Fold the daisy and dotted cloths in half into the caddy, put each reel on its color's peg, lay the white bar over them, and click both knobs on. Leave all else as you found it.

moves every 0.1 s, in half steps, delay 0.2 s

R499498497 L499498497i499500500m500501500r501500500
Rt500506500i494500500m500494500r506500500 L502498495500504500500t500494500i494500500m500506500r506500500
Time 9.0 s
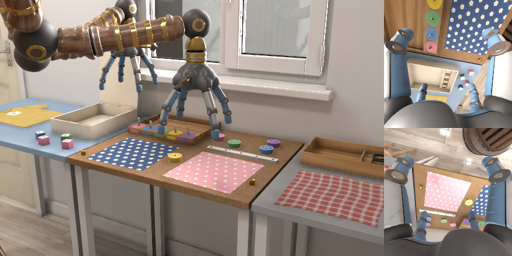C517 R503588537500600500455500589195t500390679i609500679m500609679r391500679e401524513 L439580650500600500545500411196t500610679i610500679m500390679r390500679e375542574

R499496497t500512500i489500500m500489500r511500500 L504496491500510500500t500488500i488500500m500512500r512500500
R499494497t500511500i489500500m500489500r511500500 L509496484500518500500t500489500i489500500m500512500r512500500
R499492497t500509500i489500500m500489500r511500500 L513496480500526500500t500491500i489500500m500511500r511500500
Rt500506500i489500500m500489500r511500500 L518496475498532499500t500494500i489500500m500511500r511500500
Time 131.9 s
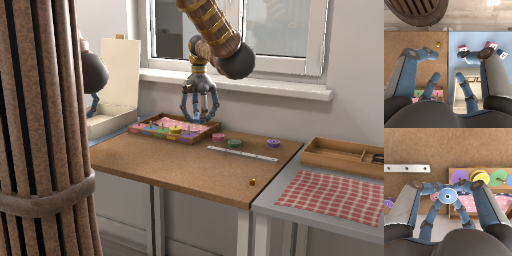C517 R500614644500600499475501597043t500468678i531500679m499531678r468500678e528541545 L392602619500600500403500474070t500545679i545500678m500455679r455500679e430548523

R403498542
R403498540
R403498540
R405498541
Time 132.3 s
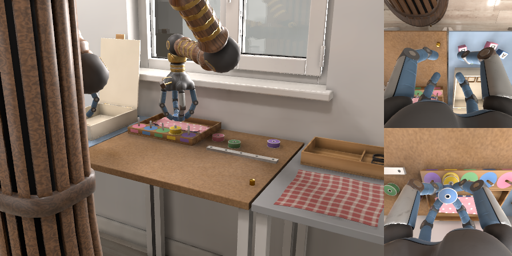C517 R481614653501600499475501597043t500468678i531500679m499531678r468500678e517538558 L392602619500600500403500474070t500545679i545500678m500455679r455500679e430548523

R410498539e445474554
R422500533e448474547
R451506522e463484529
R477512507
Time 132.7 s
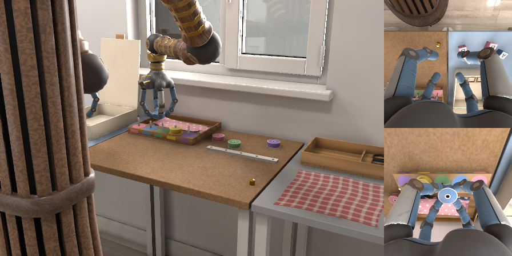C517 R460614663501600499475501597043t500468678i531500679m499531678r468500678e504533571 L392603619500600500403500474070t500545679i545500678m500455679r455500679e430548523

R495510502r515500494
R498506499
R499504497
R499502497502500501500
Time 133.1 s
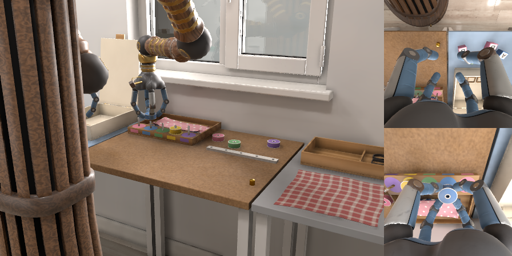C517 R456616665500600499475501597043t500468678i531500679m499531678r468500678e501533572 L392603619500600500403500474070t500545679i545500678m500455679r455500679e430548523

hold
hold
hold
hold
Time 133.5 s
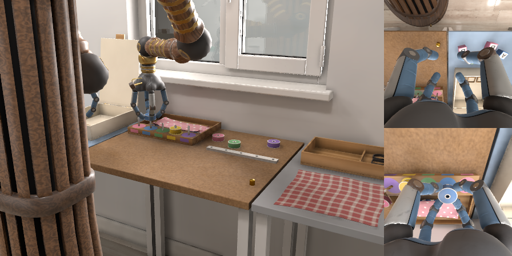C517 R456617665500600500475500597043t500468678i531500679m499531678r468500678e501533572 L392603619500600500403500474070t500545679i545500678m500455679r455500679e430548523

hold
R501498498
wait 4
R499500497
R499502497
R501506498
R501510498
R499510497
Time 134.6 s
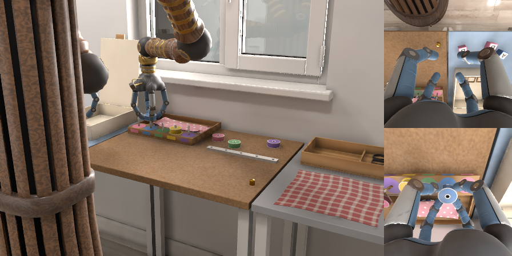C517 R456618665500600500475500597043t500468678i531500679m499531678r468500678e501533572 L392603619500600500403500474070t500545679i545500678m500455679r455500679e430548523

R499510497
R499508497t499512495m501482492r515501494
R500508496
R499510497
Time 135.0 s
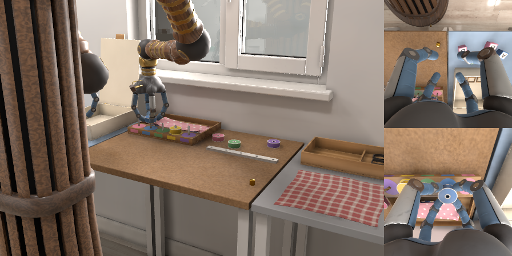C517 R456620665500600500475500597043t500468678i531500679m499531678r468500678e500534572 L392603619500600500403500474070t500545679i545500678m500455679r455500679e430548523

R499510497
R499510497
R501508498
R501508498
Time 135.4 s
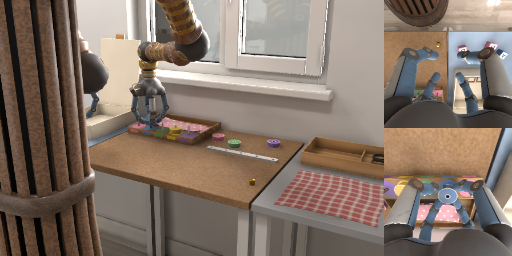C517 R456623665500600500475500597043t500468678i531500679m499531678r468500679e499534571 L392603619500600500403500474070t500545679i545500678m500455679r455500679e430548523

R501508498
R499510497
R499510497
R501508498
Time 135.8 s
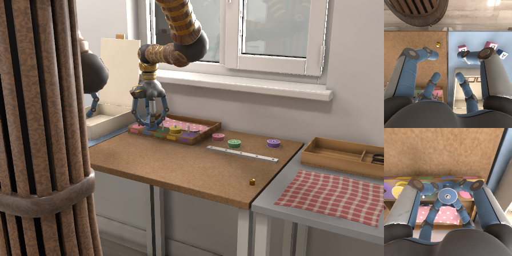C517 R456625665500600500475500597043t500468678i531500679m499531678r468500679e499535572 L392603619500600500403500474070t500545679i545500678m500455679r455500679e430548523

R501504498
hold
hold
hold
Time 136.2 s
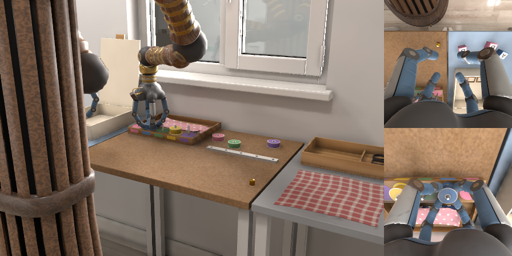C517 R456627665500600500475500597043t500468678i531500679m499531678r468500679e498535571 L392603619500600500403500474070t500545679i545500678m500455679r455500679e430548523

R499496497t500506497i490500496m500490496r507500497
R499494497t500499500i499500500m500499500r501500500
Ri501500500m500501500r499500500
Rt500499500i501500500m500502500r499500500
Rt500498499i502500499m500502499r498500499
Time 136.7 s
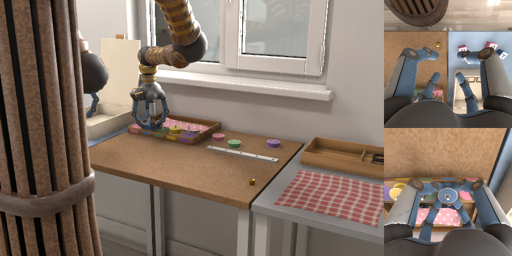C517 R456626665500600500475500597047t500467679i533500679m499533679r466500679e498535571 L392603619500600500403500474070t500545679i545500678m500455679r455500679e430548523

Rt500497500i502500500m500502500r497500500
Rt500491500i510500499m500508500r492500500
Rt500487501i514500500m501513500r487500500
R501496498m501512500
R501482498
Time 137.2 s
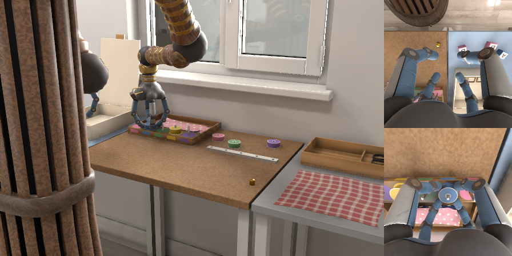C517 R456626665500600500475500597057t500461679i538500679m499537679r462500679e498535571 L392603619500600500403500474070t500545679i545500678m500455679r455500679e430548523

R502462496
R519444491
R540436483m500501500e550494487
R568456471
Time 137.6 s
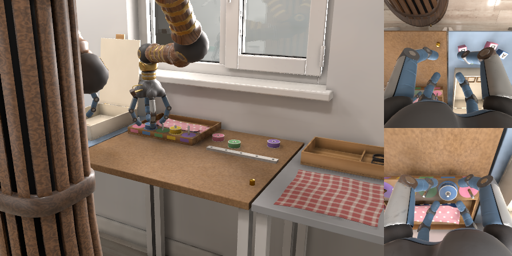C517 R457621664500600500475500597075t500452679i547500679m500547679r453500679e502535570 L392603619500600500403500474070t500545679i545500678m500455679r455500679e430548523

R590482461
R598498456
R600498457e556512448
R597498458e555508450
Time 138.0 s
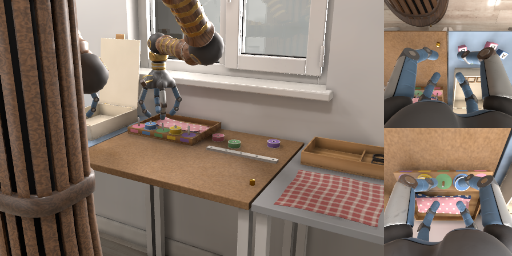C517 R476613657500600501475499597076t500452679i548500679m500548679r452500679e515538560 L392603619500600500403500474070t500545679i545500678m500455679r455500679e430548523

R599498459498498499500
R597500458
R597500458
R597500460e541502452
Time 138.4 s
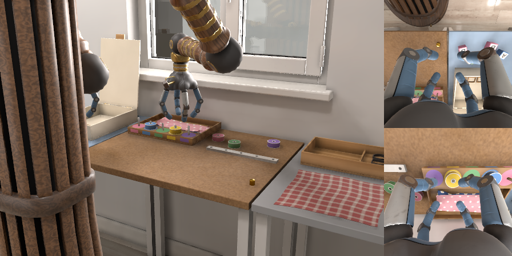C517 R495613649500600500474499597076t500452679i548500679m500548679r452500679e526541547 L392603619500600500403500474070t500545679i545500678m500455679r455500679e430548523

R598498460e542496455
R598498460e537496455
R597498460e535496456
R595506459e529496458
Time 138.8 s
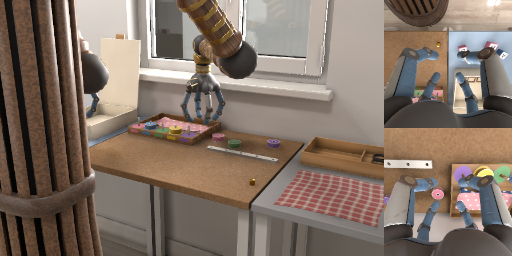C517 R516613640500600500474500597076t500452679i548500679m500548679r452500679e535542535 L392602619500600500403500474070t500545679i545500678m500455679r455500679e430548523

R591516462e525496463
R571540468
R546560479
R522554490
